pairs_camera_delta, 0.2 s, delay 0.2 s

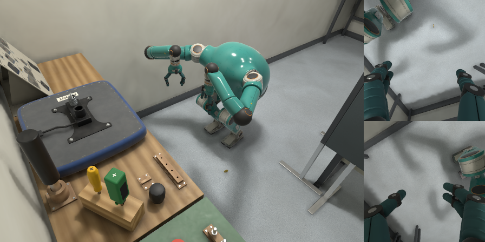R -47 -248 1633, -3 72 69, 97 -14 19, 75, tips 0 -47 145, 12 46 147, -12 46 146. L 145 -101 1458, -5 73 68, 15 68 -72, 126, tips 0 75 146, 12 -73 147, -12 -73 147. Base. Camera 1523, 4 -73 -68

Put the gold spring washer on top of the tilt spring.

R: position x=+0 y=+0 z=+0 grip=+1 thumb thumb_x=+0 thumb_y=-1 thumb_z=+0 index index_x=+0 index_y=+0 index_z=+0 middle middle_x=+0 middle_y=+1 middle_z=+0 | L: position x=-4 y=+39 z=+16 grip=-18 thumb thumb_x=+0 thumb_y=-12 thumb_z=+0 index index_x=+0 index_y=+12 index_z=+0 middle middle_x=+0 middle_y=+12 middle_z=+0 | base forward=+0 left=+0 turn_left=+0.0
